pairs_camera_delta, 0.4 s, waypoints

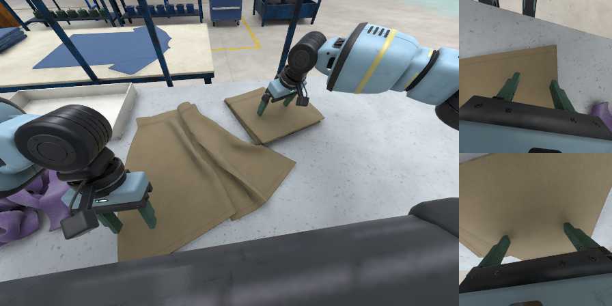R 163 -169 566, -12 36 92, -89 38 -27, 110. L -200 149 322, 4 82 57, -99 10 -8, 61. Base. Head -8 55. Camera 410, 0 -57 -82

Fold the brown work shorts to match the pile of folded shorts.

R: position x=+48 y=+0 z=+10 rotation rx=-0.3 ry=+1.5 rz=+2.4 grip=+1 | L: position x=+1 y=-1 z=+0 rotation rx=+0.3 ry=+0.0 rz=+0.0 | base forward=+0 left=+0 turn_left=+0.0
